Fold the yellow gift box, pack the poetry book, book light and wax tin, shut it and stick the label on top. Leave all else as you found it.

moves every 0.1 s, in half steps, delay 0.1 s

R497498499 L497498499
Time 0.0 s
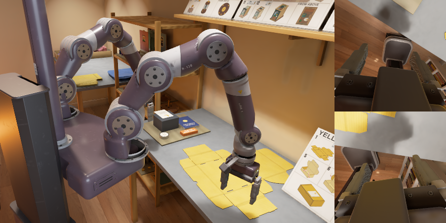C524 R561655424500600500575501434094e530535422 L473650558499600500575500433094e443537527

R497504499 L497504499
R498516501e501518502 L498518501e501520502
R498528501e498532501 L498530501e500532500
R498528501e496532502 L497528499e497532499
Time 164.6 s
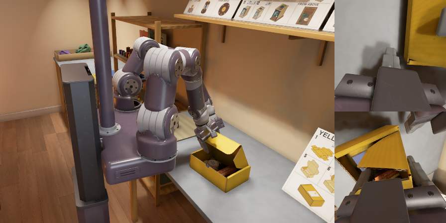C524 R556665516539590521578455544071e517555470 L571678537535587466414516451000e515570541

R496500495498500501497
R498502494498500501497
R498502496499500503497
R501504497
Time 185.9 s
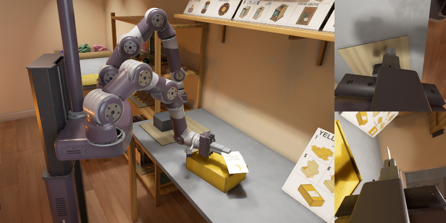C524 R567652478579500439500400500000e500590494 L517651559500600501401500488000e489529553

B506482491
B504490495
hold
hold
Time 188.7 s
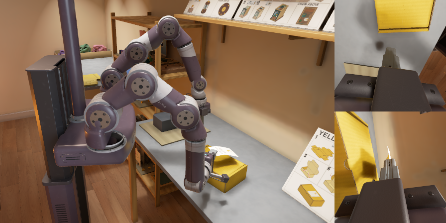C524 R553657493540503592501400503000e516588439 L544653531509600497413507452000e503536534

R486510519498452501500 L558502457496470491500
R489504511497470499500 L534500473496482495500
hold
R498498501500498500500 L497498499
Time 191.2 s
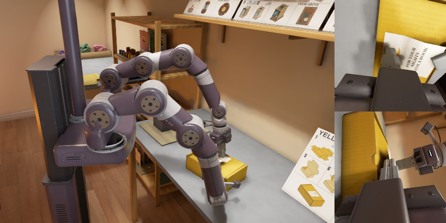C524 R552669494508505600500400505000e520603436 L566674508514599497425509435000e517561518

hold
hold
R498498501500500500513
hold
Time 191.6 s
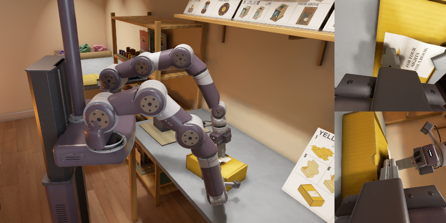C524 R552669494508505600500400505000e520603436 L566674508515599497425510435000e517561518

hold
hold
R499500498
R494498492
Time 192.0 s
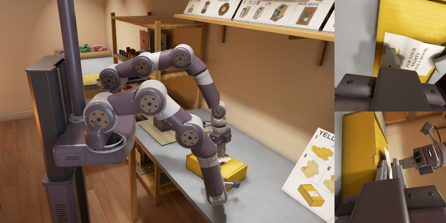C524 R552669494508506600500400505013e520603436 L566674508515599497425510435000e517561518

R487496479
R474492452
R465486430 L496508500
R459468422 L495494498500500500500
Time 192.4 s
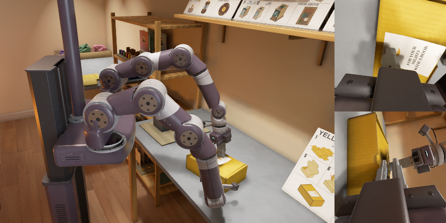C524 R549668488508506599500400506013e519601432 L566674508515599497425509435000e517561518

R458450424500498500524 L489480494501500502500
R463436437 L475484480500500506500
R471434456 L459502469500500511500
R483458479 L469516478501500508500
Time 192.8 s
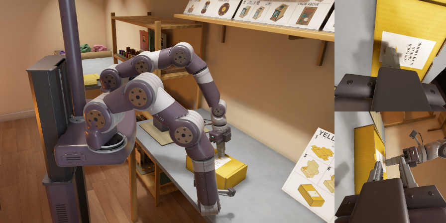C524 R541659472509506599501400506037e515590419 L564672505512599498424508435000e516559517

L488522492
L498514501
R501498502 L499506503498500501500
L498494501
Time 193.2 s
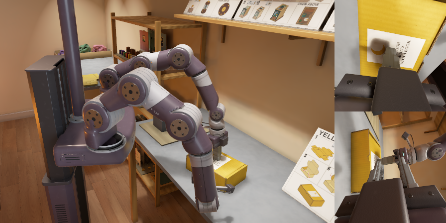C524 R539654469508506600500400506037e514585417 L560675502509600499424506435000e516561514

L492482497
L472484479501500502500
L455498464500500506500
L465516473
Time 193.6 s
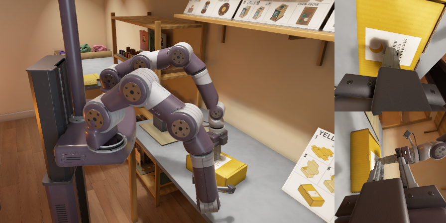C524 R539654469508506600501400506037e514585417 L557673500507600499424505435000e514558513

L487522490
L498516501
L499508503
L498494501
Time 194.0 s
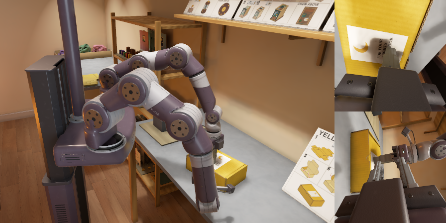C524 R539654469508506600500400506037e514585417 L553675496505600499424503435000e514559510

L494472500500500500538
L481440501
L461418505
L440416512
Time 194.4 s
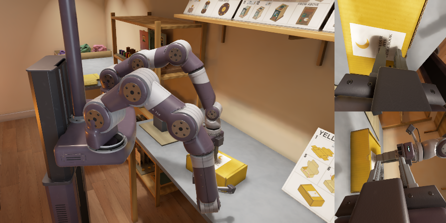C524 R540654469508506600501400506037e514585417 L552669496505600499424503435036e511553510

R497498503500500500500 L431430517
L453460513
hold
hold
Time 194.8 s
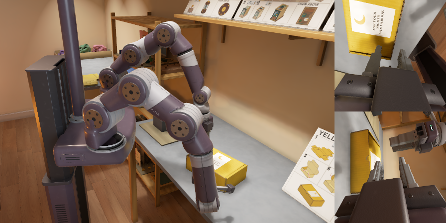C524 R539654469507505600500400505037e514585417 L540655499506600499424504435038e501538513

hold
L497498503
hold
hold
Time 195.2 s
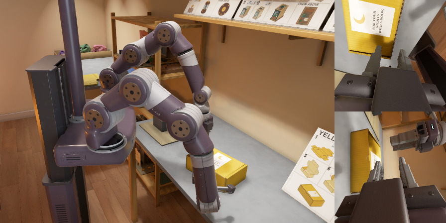C524 R539654469507506600501400506037e514585417 L540655499505600499424503435038e501538513

R497498503
L498498501
hold
hold
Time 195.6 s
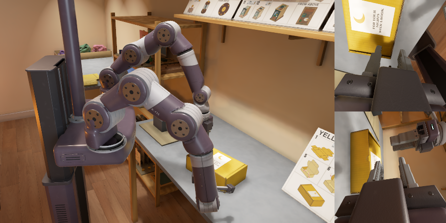C524 R539654469507506600501400506037e514585417 L540655499505600499424503435038e501538513

hold
hold
hold
hold
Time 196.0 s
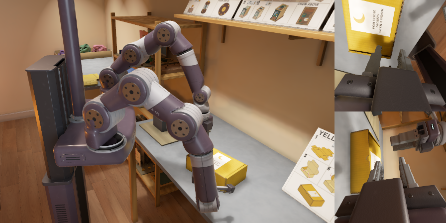C524 R539654469507506600501400506037e514585417 L540655499505600499424503435038e501538513

done
